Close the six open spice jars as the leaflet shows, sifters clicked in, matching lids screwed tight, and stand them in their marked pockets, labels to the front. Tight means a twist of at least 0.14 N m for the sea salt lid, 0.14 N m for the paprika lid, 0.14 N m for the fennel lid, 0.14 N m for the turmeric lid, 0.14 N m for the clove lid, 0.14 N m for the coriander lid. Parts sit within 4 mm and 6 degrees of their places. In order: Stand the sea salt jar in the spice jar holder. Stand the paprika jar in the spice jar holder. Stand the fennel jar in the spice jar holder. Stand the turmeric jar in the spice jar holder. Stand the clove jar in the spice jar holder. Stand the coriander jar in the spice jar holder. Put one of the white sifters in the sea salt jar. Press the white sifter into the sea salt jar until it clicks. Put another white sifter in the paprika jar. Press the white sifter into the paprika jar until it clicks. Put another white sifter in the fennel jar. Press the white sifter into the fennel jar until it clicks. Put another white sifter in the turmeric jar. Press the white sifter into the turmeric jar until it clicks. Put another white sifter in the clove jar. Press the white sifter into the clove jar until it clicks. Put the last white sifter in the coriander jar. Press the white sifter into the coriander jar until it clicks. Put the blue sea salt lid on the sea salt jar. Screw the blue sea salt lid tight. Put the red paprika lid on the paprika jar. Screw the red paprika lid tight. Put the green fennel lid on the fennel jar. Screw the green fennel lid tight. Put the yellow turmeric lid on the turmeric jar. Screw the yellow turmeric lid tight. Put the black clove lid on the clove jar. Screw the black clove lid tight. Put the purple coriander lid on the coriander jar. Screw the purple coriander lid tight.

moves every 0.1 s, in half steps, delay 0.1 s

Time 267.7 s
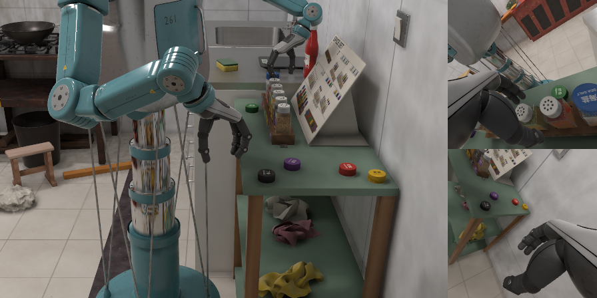C524 R496612505500600500586500551054t515512624i521581626m504581625e420591520 L549626707499600501587500549064t516493625i521415625m504414625e512552738

L532512365498422498500
L532514365498420498500
L530518365498416498500
L530522367498414498500
L530524367498414498500
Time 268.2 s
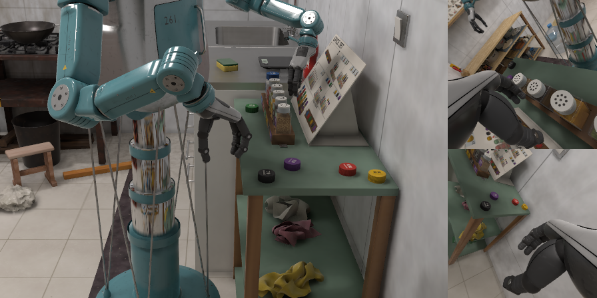C524 R496612505500600500586500551054t515512624i521581626m504581625e420591520 L558630669500600501528499596064t515493625i521414625m504414625e513565732

L530526365498414498500
L532528365496414497500
L536530367496412497500e488602403
L541532370498410496500e478612370
L545534372498408496500
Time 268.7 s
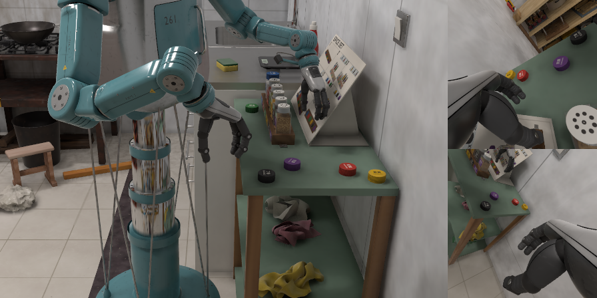C524 R496612505500600500586500551054t515512624i521581626m504581625e420591520 L566637638499600501459499591064t515493625i521414625m504414625e513585715

L549534373500410496500
L551536373500414498500
L547536375500420498500e507510324
L544536382502428498500e534476347
L540528400502440496500e536460365
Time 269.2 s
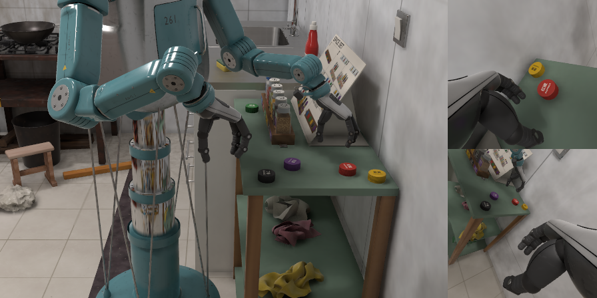C524 R496612505500600500586500551054t515512624i521581626m504581625e420591520 L580648602498600500404498528064t515493625i521414625m504414625e510601671

L533520423502452496500e524454384
L517510456500472496500
L504502483
hold
hold
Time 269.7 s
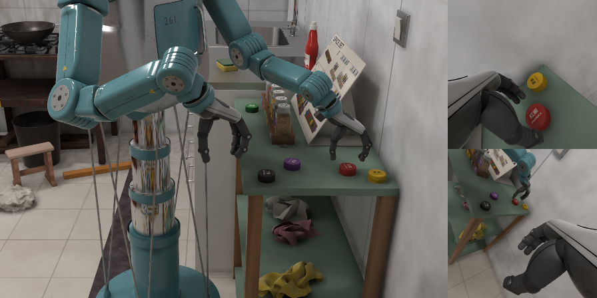C524 R496612505500600500586500551054t515512624i521581626m504581625e420591520 L585652590500600500400500499064t515493625i521414625m504414625e516593647

hold
hold
L502500498
hold
L502498498
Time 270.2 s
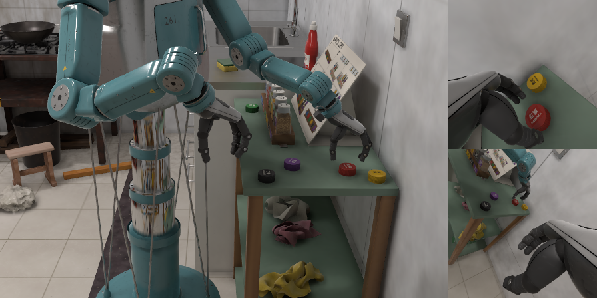C524 R496612505500600500586500551054t515512624i521581626m504581625e420591520 L585652589500600500400500499064t515493625i521414625m504414625e516593647

hold
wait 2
L500520502t500496500i500505500m500505500
L500538502
L500540500t500496500i500505500m500505500
L500530500t500496500i500505500m500505500
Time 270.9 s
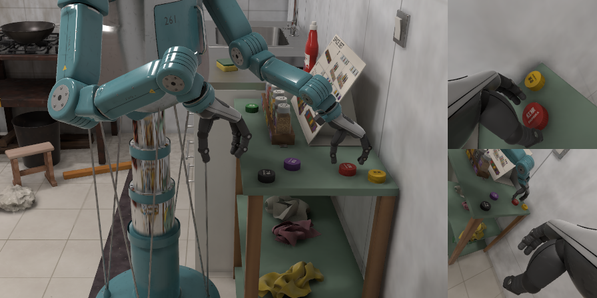C524 R496612505500600500586500551054t515512624i521581626m504581625e420591520 L585656589500600500400500499058t515491625i521418625m504417625e516592646

L498516500t500496500i500505500m500505500
Lt500496500i500505500m500505500
Lt500496500i500505500m500505500
Lt500496500i500505500m500505500
Lt500496500i500505500m500505500
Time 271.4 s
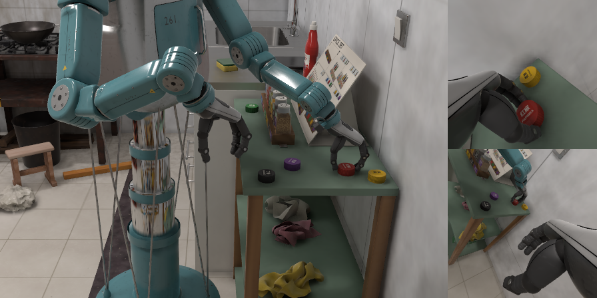C524 R496612505500600500586500551054t515512624i521581626m504581625e420591520 L585660589500600500400500499045t516485625i521425625m505425625e516592645

Lt500501500i500499500m500505500
Lt500496500i500502500m499500500
L500496500t500489498i500506499m500501499e508496503
L502472500t501482497i500510498m500503499e512498515
L499446506t501482496i500511497m500505498e507508527
